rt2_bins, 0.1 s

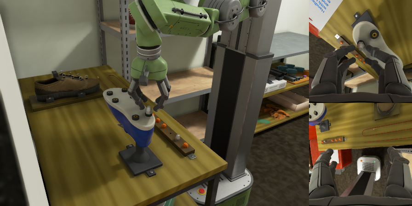R 344 -163 268, 37 32 -87, 0 -94 -34, 126, tips 18 -74 147, 18 74 147, -18 74 147, -18 -74 147. L 574 314 202, -10 -13 -99, 78 -63 0, 24, tips 19 20 146, 18 -20 147, -18 -20 147, -18 19 146. Base. Camera 872 879 538, -43 -77 -47, -88 47 2

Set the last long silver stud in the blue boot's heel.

0 128 128 128 128 128 128 0 128 128 128 128 128 128 128 128 128 128 128 128 120 124 137 128 128 148 207 128 128 128 128 128 128 128 128 128 128 128 128 128 128 128
